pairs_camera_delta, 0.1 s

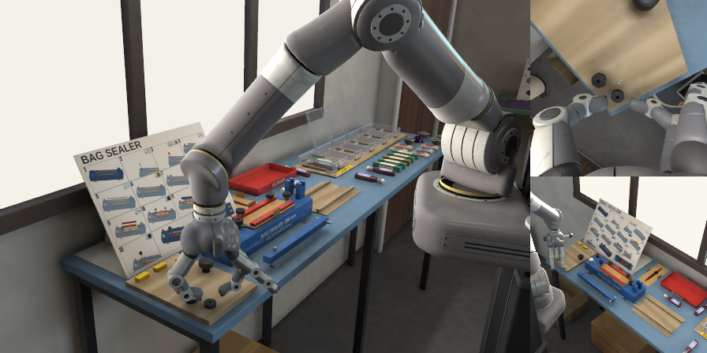R -110 240 1004, -3 94 34, 94 -9 33, 31, tips 0 -28 157, 30 119 162, 0 26 160, -30 125 157. Base. Camera 595, 3 -94 -34

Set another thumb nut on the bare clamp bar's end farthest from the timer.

position x=+0 y=+8 z=+1 grip=-1 thumb thumb_x=+0 thumb_y=+0 thumb_z=+0 index index_x=+0 index_y=+6 index_z=-6 middle middle_x=+0 middle_y=-1 middle_z=+0 ring ring_x=+0 ring_y=+0 ring_z=+0 | base forward=+0 left=+0 turn_left=+0.0
